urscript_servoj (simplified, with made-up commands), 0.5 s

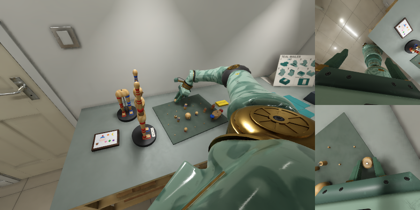R joints 85 74 -109 52 -63 68 -103, 465 -605 39, 29 30 -91, 71 -70 -1, 32. L joints 144 43 -110 108 162 -114 97, 418 199 380, 0 0 -100, 0 -100 0, 110. Torso joints 309. Base. Head -46 42. Camera 136 -60 551, 52 -53 -67, -72 -70 0
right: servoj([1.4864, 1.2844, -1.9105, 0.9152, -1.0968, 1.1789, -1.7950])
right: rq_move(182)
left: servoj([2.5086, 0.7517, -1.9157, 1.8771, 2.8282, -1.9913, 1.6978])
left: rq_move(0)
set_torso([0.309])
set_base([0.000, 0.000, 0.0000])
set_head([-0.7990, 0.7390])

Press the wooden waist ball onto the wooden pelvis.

right: servoj([1.7082, 1.3156, -1.8925, 1.2181, -1.3901, 1.2405, -1.4850])
right: rq_move(252)
set_base([0.000, 0.000, 0.0001])
